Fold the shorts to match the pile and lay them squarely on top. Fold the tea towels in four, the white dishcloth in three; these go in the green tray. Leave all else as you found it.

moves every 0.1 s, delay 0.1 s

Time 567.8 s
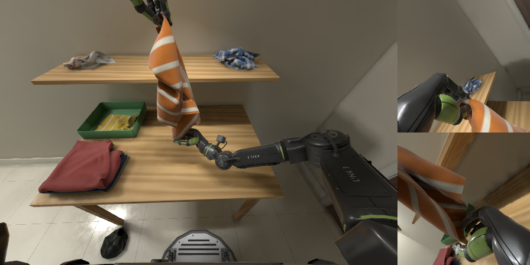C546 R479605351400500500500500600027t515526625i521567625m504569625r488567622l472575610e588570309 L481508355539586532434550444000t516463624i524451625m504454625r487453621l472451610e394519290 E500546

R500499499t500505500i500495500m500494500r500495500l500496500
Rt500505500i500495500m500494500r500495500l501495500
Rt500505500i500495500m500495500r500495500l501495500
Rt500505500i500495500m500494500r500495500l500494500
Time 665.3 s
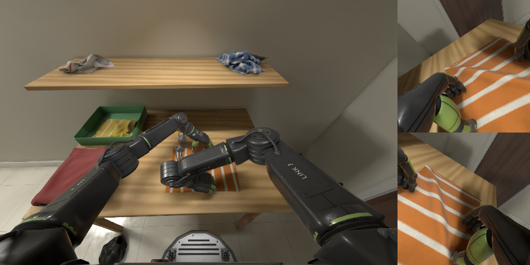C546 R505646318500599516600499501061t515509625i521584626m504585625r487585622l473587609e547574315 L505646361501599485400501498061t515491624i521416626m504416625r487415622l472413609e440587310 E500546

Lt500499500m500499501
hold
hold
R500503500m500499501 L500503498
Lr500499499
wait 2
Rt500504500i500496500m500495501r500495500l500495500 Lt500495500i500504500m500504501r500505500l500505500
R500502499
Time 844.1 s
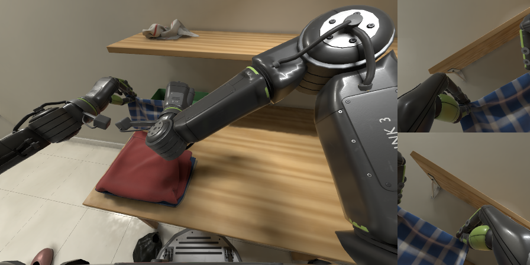C546 R484559354498564577512424563000t512546624i521547625m503556626r488547622l472549609e550513310 L442559361529564572489576437000t514464625i520450625m505447624r488453621l472451609e371564260 E500546

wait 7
R501499501 L501499501
R502499503501500500500 L502499503501500500500
R502500505 L502499504
R502500505501500500500 L502499504501500500500
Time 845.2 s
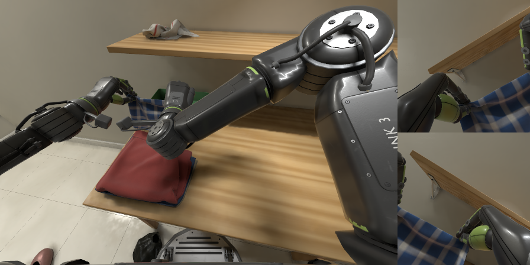C546 R484559355498563578512423563000t512546624i521547625m503556626r488547622l472549609e550514310 L442560363529563572489577437000t514464625i520450625m505447624r488453621l472451609e371565261 E500546

R502499504 L502499504
R502499504501500500500 L502499505501500500500
R502500505 L502499505
R502500505501500500500 L502499504501500500500
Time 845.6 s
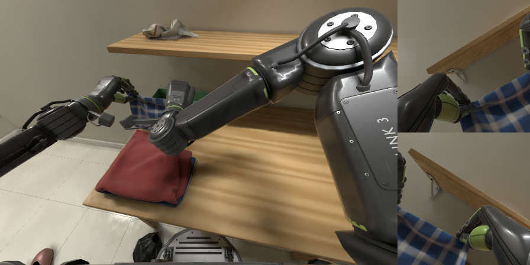C546 R485560358498562578511422562000t512546624i521547625m503556626r488547622l472549609e550514310 L442560365529562573489578438000t514464625i520450625m505447624r488453621l472451609e372567263 E500546

R502499504 L502499504
R502499504501500500500 L502499504501500500500
R502500504 L502499504502500500500
R502500504501500500500 L502499504
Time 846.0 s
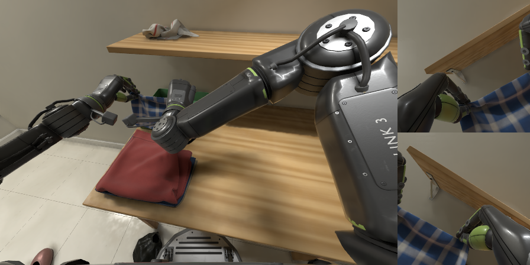C546 R485560360498561579511422561000t512546624i521547625m503556626r488547622l472549609e550514310 L443560368529561574489579439000t514464625i520450625m505447624r488453621l472451609e373569265 E500546

R502499504 L502499505501499499500
R502499505501500500500 L502499505
R502500505502500500500 L502500504501500500500
R502500504 L502499504
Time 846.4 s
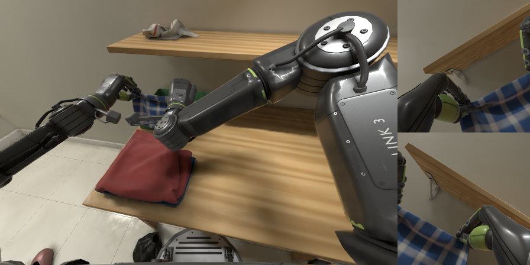C546 R485560363498560580511420560000t512546624i521547625m503556626r488547622l472549609e551515310 L443560370529560575490580440000t514464625i520450625m505447624r488453621l472451609e375570267 E500546

R502499504 L502499504501500500500
R502499504501500500500 L502499504
R502500504 L502499504501500500500
R502500504501499499500 L502499505
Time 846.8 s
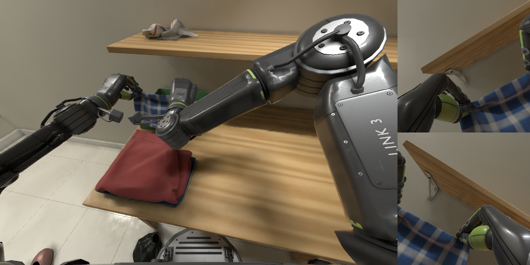C546 R486561365499559581511420559000t512546624i521547625m503556626r488547622l472549609e551516311 L444561372529559575490580441000t514464625i520450625m505447624r488453621l472451609e376572269 E500546

R502499505 L502499505501500500500
R502499505501500500500 L502499504502500500500
R502499504 L502499504
R501499504501500500500 L501499504
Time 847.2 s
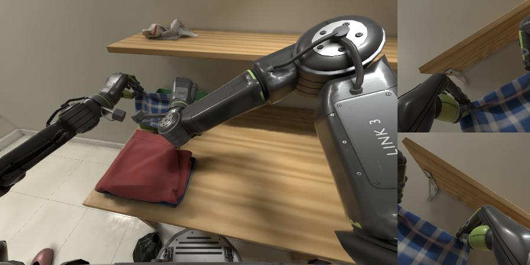C546 R486561367499558581510419558000t512546624i521547625m503556626r488547622l472549609e551516311 L444561375529558576490581443000t514464625i520450625m505447624r488453621l472451609e377574271 E500546

R502499504502500500500 L501499504501500500500
R502500504 L502500504
R502500505501500500500 L502500505501500499500
R502500505 L502499505
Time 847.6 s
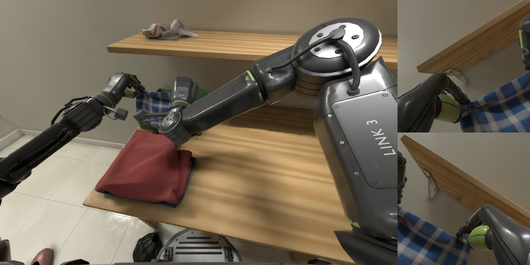C546 R487561370499556583510418556000t512546624i522547625m503556626r488547622l472549609e551517311 L444561377530557577490582443000t514464625i520450625m505447624r488453621l472451609e378575272 E500546

R502500504501500500500 L502499504501499500500
R502499504 L502499504
R502499504501500500500 L502499504501500500500
R502499504 L502499504
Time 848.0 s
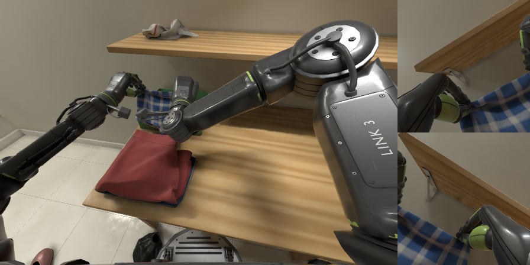C546 R487561372499555583510417555000t512546624i521547625m503556626r488547622l472549609e551517311 L445561380529556578490582444000t514464625i520450625m505447624r488453621l472451609e380576274 E500546

R502500504501500500500 L502499504501500500500
R502500504 L502499504502500500500
R502499504501500500500 L502499505
R502499504 L502499505
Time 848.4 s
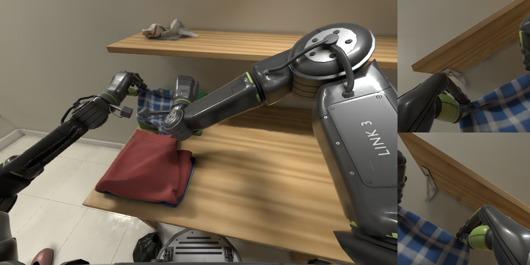C546 R488562374499555584510417554000t512546624i521547625m503556626r488547622l472549609e551518312 L445562382530554578490583446000t514464625i520450625m505447624r488453621l472451609e381578276 E500546

R502499505501500500500 L502499504501500500500
R502499505 L502499504
R502499504501500500500 L502499504501500500500
R502499504 L502499504
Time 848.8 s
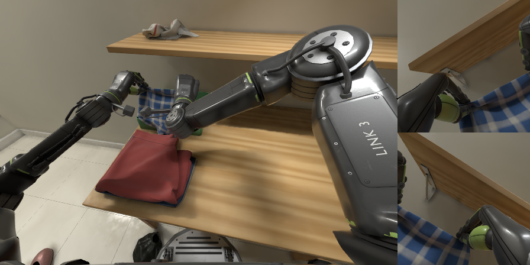C546 R488562377499554584510416553000t512546624i521547625m503556626r488547622l472549609e551519312 L446562384530554579490584447000t514464625i520450625m505447624r488453621l472451609e382579277 E500546

R502500504501500500500 L501499504501500500500
R502500504 L502499505
R501500504501499500500 L502499505501500499500
R502499505 L502499504
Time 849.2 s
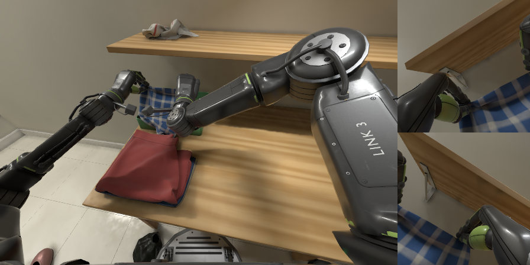C546 R488562379499553585509415552000t512546624i521547625m503556626r488547622l472549609e551519312 L446562387530553580491585448000t514464625i520450625m505447624r488453621l472451609e384580279 E500546

R502499505501500500500 L502500504501500500500
R502499504 L502499504
R502500504501500500500 L502499504501500500500
R502499504 L502499504
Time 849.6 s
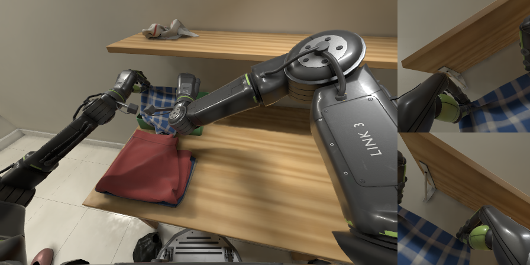C546 R489562382499552586509415551000t512546624i521547625m503556626r488547622l472549609e552520313 L447562389530552580491585449000t514464625i520450625m505447624r488453621l472451609e385581280 E500546

R501499504501500500500 L502500505501499500500
R502499504 L502499505
R502499504501500500500 L502499504501500500500
R502499505e496499499 L501499504
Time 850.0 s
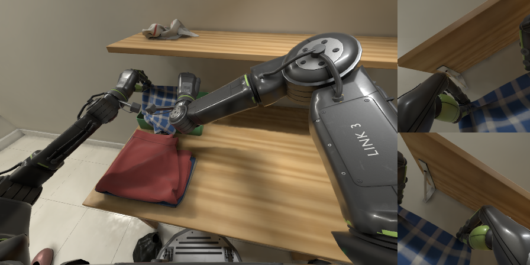C546 R489563384499551586509414551000t512546624i521547625m503556626r488547622l472549609e551521313 L447563391530551581491586449000t514464625i520450625m505447624r488453621l472451609e387582282 E500546

R502500505501500500500e495498499 L501499504501500500500
R502499504e497500500 L502499504
R502499504501500500500e497500500 L502499504501500500500
R502500504e496499499 L502499505501500500500
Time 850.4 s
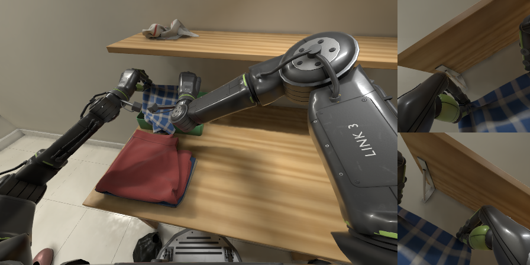C546 R490563387499550587509414550000t512546624i521547625m503556626r488547622l472549609e550520313 L447563394530550581491586450000t514464625i520450625m505447624r488453621l472451609e389583284 E500546

R502499504501500500500 L502499505
R502499504 L502499504501500500500
R502499504501500500500 L502499504
R502499504e496499499 L502499504501500500500
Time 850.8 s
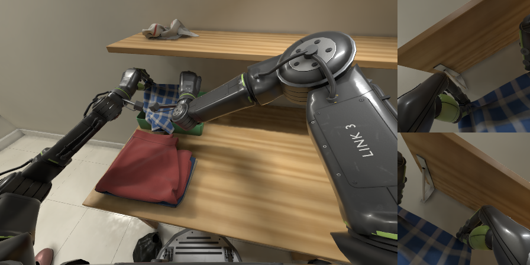C546 R490563389499549587509413548000t512546624i521547625m503556626r488547622l472549609e549521313 L448563396530549582491587451000t514464625i520450625m505447624r488453621l472451609e390584285 E500546

R502500504e495499499 L502499504
R502499503 L501499503
hold
hold
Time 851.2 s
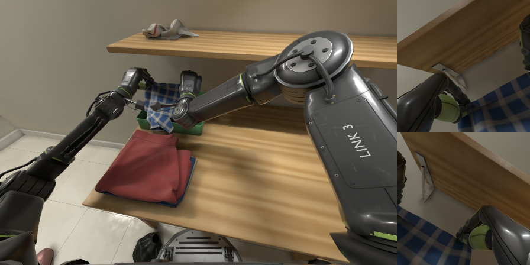C546 R490563391499548588509413548000t512546624i521547625m503556626r488547622l472549609e548520312 L448563398530548582491587452000t514464625i520450625m505447624r488453621l472451609e391584286 E500546

hold
hold
hold
hold
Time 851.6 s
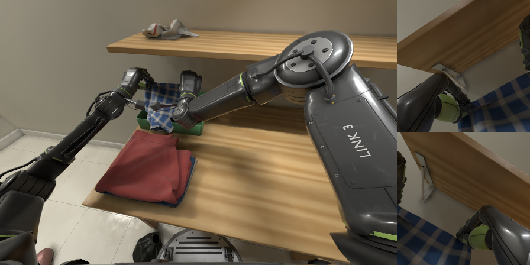C546 R490563391499548588509413548000t512546624i521547625m503556626r488547622l472549609e548520312 L448563398530548582491587452000t514464625i520450625m505447624r488453621l472451609e391584286 E500546

R502499505501500500500 L502499505501500500500
R503499512e495502500 L503499512
R504500515e494502500 L504499515
R503499515e495503501 L504499515
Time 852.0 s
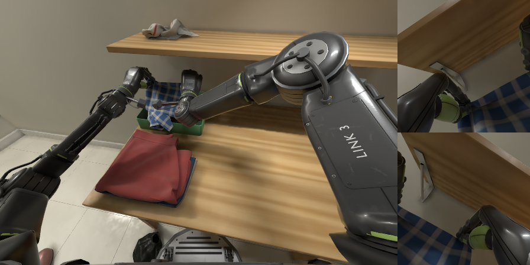C546 R491563395499548588509412547000t512546624i521547625m503556626r488547622l472549609e547521312 L449563403530548582491587452000t514464625i520450625m505447624r488453621l472451609e394584289 E500546

R504500516501500500500e494504501 L504500516501500500500
R504500517e494506501 L504500518
R504500519e494508502 L504500519
R505500520501500500500e493508502 L505499520501500499500
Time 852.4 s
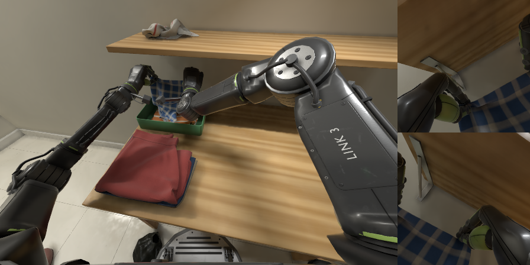C546 R492564404499547588508412547000t512546624i521547625m503556626r488547622l472549609e544523313 L450564411530547583491588453000t514464625i520450625m505447624r488453621l472451609e399582295 E500546

R505500519e493510503 L505500520
R505500519e495511503 L504500520501499500500
R504500519e494511502 L504500519
R504500518e492511502 L504501517
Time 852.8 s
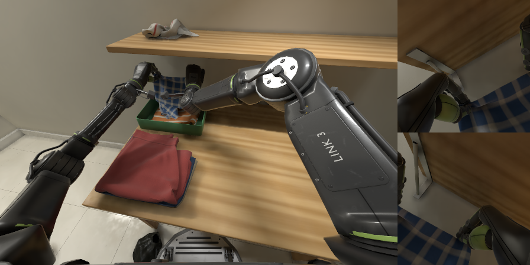C546 R494565413500547589508412546000t512546624i521547625m503556626r488547622l472549609e542527314 L452565420530546583492588454000t514464625i520450625m505447624r488453621l472451609e406581301 E500546

R504500516 L504500516
R504500515 L504500515
R503500514 L504500514
R503500512 L503500512
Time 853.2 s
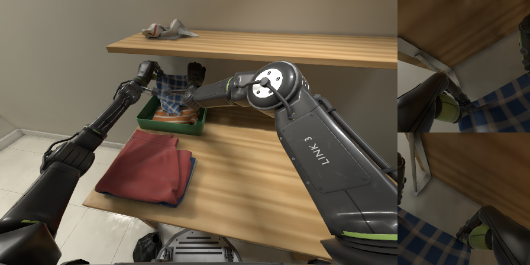C546 R495566420500547588508412546000t512546624i521547625m503556626r488547622l472549609e540532315 L453566428530546583492588454000t514464625i520450625m505447624r488453621l472451609e413578306 E500546

R503499506 L502499507
hold
hold
hold
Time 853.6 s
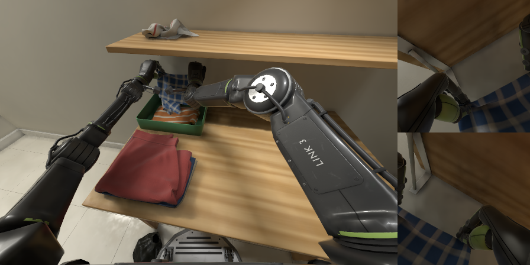C546 R496566422500546589508412546000t512546624i521547625m503556626r488547622l472549609e539534315 L454566430530546583492588454000t514464625i520450625m505447624r488453621l472451609e415577307 E500546

hold
R501499499
hold
hold
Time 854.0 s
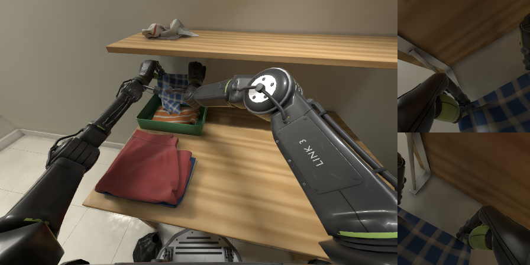C546 R496566422500546589508412546000t512546624i521547625m503556626r488547622l472549609e539534315 L453566430530546583492588454000t514464625i520450625m505447624r488453621l472451609e415577307 E500546

hold
hold
hold
hold
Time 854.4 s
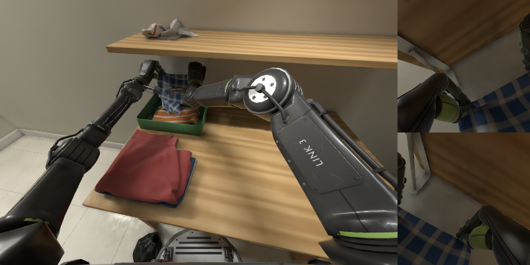C546 R496566422500546589508412546000t512546624i521547625m503556626r488547622l472549609e539534315 L453566430530546583492588454000t514464625i520450625m505447624r488453621l472451609e415577307 E500546

hold
hold
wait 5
R500498492 L500497491
R499497484 L499496484
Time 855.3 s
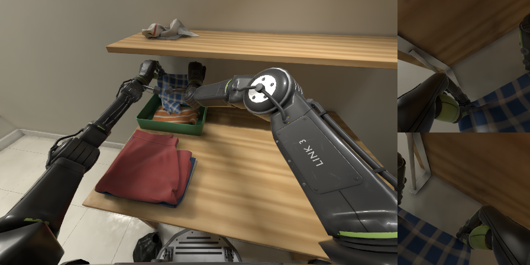C546 R495566421500546589508412546000t512546624i521547625m503556626r488547622l472549609e539533315 L453566428530546583492588454000t514464625i520450625m505447624r488453621l472451609e413577306 E500546

R498496480 L498496480
R498496481 L498497480
R498497481 L498497480
R498498480 L498497480
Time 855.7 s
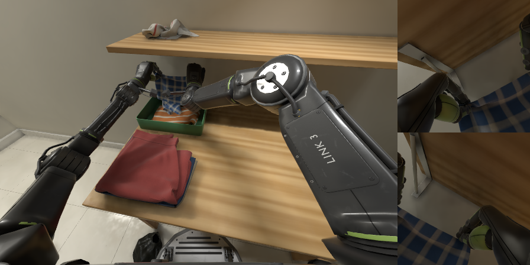C546 R494565413499546589508412546000t512546624i521547625m503556626r488547622l472549609e541527314 L452565420530546583492588454000t514464625i520450625m505447624r488453621l472451609e407581301 E500546

R498498479e506493499 L498496479
R498497478e508494499 L498496478
R498497477499500500500e507494499 L498497477499501500500
R497497476e506493498 L497497476e481498485
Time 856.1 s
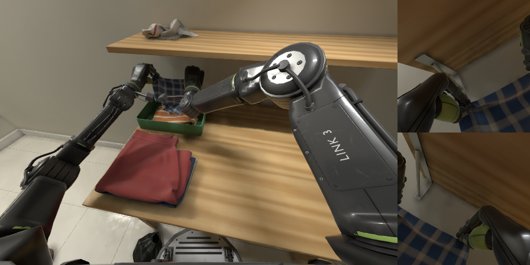C546 R493564405499546589508412546000t512546624i521547625m503556626r488547622l472549609e544524313 L451564412530546583492588454000t514464625i520450625m505447624r488453621l472451609e402584297 E500546

R497497475e505495499 L496497475
R497498475499500500500e505496499 L497497474499500501500
R497497475e506496499 L497497474
R497497474498500500500e507498500 L497496474499500500500
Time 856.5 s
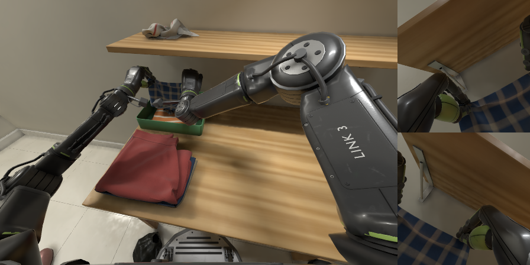C546 R491563394499548588509412547000t512546624i521547625m503556626r488547622l472549609e547521312 L449563401530548583492588452000t514464625i520450625m505447624r488453621l472451609e394583289 E500546

R496497473497500500500e508500501 L497497474497500500500
R497496473497500500500e508500501 L497496473496500501500
R497496474497500500500e505498500 L497496473497501501500
R496496474497500501500 L497496473497501501500
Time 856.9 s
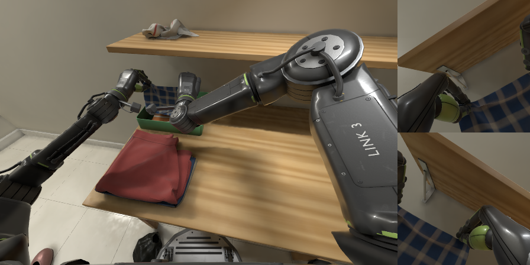C546 R489562381499552586509415551000t512546624i521547625m503556626r488547622l472549609e551519312 L446562388530552580491585449000t514464625i520450625m505447624r488453621l472451609e385581280 E500546

R496496474496500501500 L496495474496500501500
R497496474496500501500 L496495475496500501500
R498496475497500500500 L497496476497500501500
R497497476497500500500 L498496476497500500500
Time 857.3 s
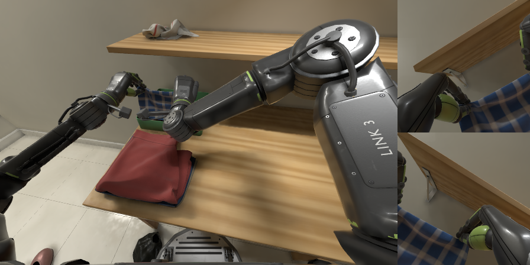C546 R487561370499556583510418556000t512546624i521547625m503556626r488547622l472549609e551516311 L444561377529556578490582444000t514464625i520450625m505447624r488453621l472451609e378575272 E500546

R497496478497500501500 L497496477497500500500
R497496479497500501500 L497496478497500501500
R498496479497500500500 L498495479497501501500
R498496480497500500500 L498495480497501501500
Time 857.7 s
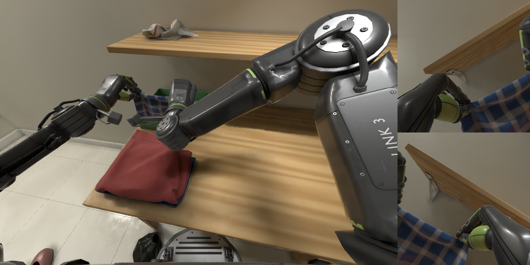C546 R485560360498560580510420560000t512546624i521547625m503556626r488547622l472549609e550514310 L443560368529560575490580441000t514464625i520450625m505447624r488453621l472451609e374570265 E500546

R498494481497500501500 L498494482497500501500
R498492482497500501500 L498492483496500500500
R498491483497500500500 L498490483496500500500
R498491485497500500500 L498490485497500501500
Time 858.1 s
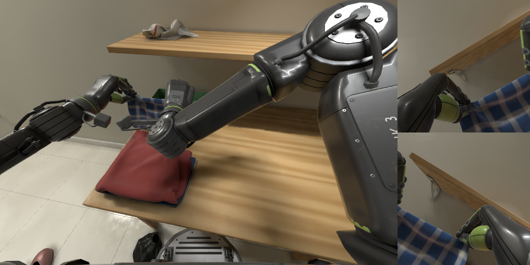C546 R484557353497564577511423563000t512546624i521547625m503556626r488547622l472549609e550511308 L441557360529564572489576436000t514464625i520450625m505447624r488453621l472451609e371563260 E500546

R500493491 L500493491
R501497497
hold
hold
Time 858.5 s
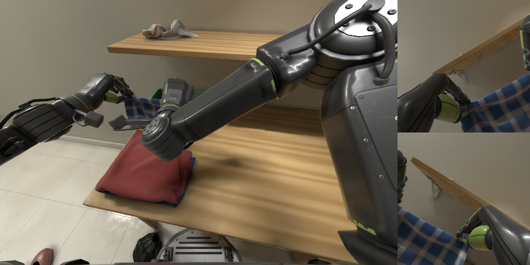C546 R483556351497565576511424564000t512546624i521547625m503556626r488547622l472549609e550510308 L441556358528565571489576435000t514464625i520450625m505447624r488453621l472451609e370561258 E500546

L501499499
R501498499 L501497498
R501493499e499496501 L501493499e499492499
R501486499e499488501 L501486499e499485499
